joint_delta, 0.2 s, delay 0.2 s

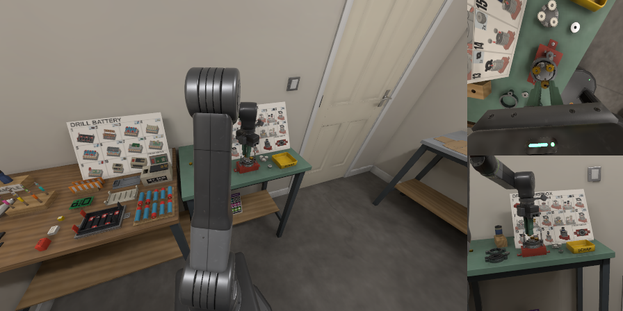R joints 21 33 74 0 73 38, 526 -251 960, 0 0 -100, -86 -50 0, 16. Torso joints 370. Base. Camera -84 -23 1427, 78 -21 -59, -26 -97 0

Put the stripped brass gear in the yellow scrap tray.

R521498451500552426496
